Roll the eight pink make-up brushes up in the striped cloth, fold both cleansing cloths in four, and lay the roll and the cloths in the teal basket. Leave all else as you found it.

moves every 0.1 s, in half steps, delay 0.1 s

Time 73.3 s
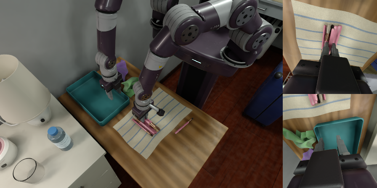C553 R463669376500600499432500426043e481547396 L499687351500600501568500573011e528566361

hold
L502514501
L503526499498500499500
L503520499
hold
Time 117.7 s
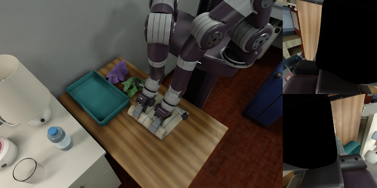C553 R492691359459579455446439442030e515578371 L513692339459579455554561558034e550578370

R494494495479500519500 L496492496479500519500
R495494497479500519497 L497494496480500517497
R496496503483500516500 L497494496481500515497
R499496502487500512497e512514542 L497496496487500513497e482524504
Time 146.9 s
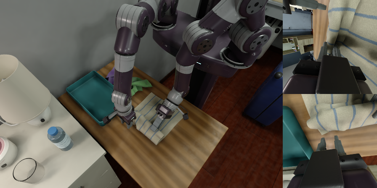C553 R478690346500600500574500432031e493572376 L512691338447563443543578546020e547585373

hold
hold
hold
hold
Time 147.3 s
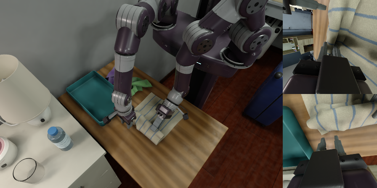C553 R478690346500600500574500432031e493572376 L512691338447563443543578546020e547585373

hold
hold
hold
hold
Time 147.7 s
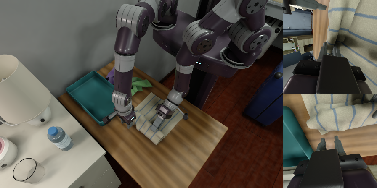C553 R478690346500600500574500432031e493572376 L512691338447563443543578546020e547585373

hold
hold
hold
hold
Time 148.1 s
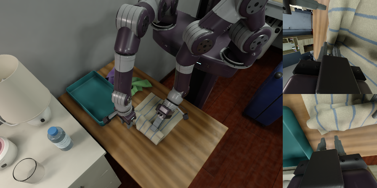C553 R478690346500600500574500432031e493572376 L512691338447563443543578546020e547585373

hold
hold
hold
hold
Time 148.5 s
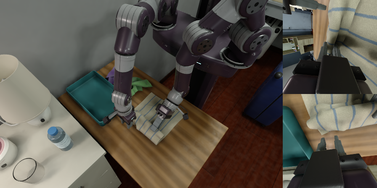C553 R478690346500600500574500432031e493572376 L512691338447563443543578546020e547585373

hold
hold
hold
hold
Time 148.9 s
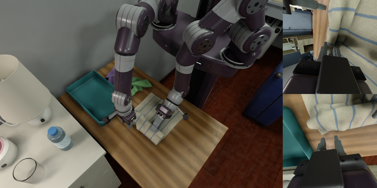C553 R478690346500600500574500432031e493572376 L512691338447563443543578546020e547585373

hold
hold
R503500504498500499497
R508502506497500496500
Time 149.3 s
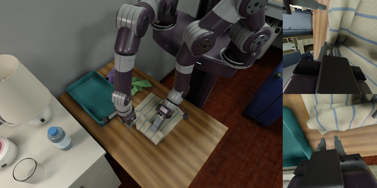C553 R479690346501600499574499432028e492572376 L512691338447563443543578546020e547585373

R512504511496502494497
R514506512496502494500
R512512511497500496500
R512516508
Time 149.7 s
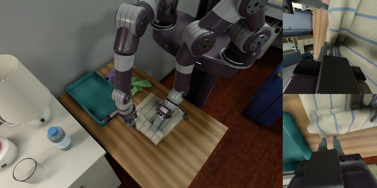C553 R481693348504600497573495432025e492572377 L512691338447563443543578546020e547585373

R508514506
R505508503
R502502501498500499497
hold
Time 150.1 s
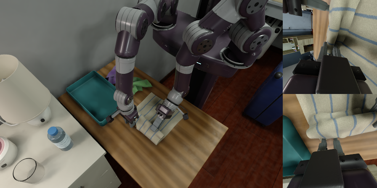C553 R482695349504600497573494432022e492574376 L512691338447563443543578546020e547585373

hold
hold
hold
hold
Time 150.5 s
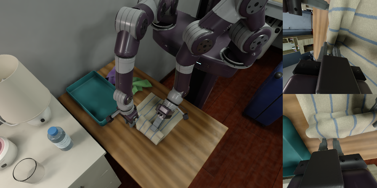C553 R482695349504600496573494432022e492574376 L512691338447563443543578546020e547585373

R501500503500500500503
hold
R502500501500500500497
R502502501
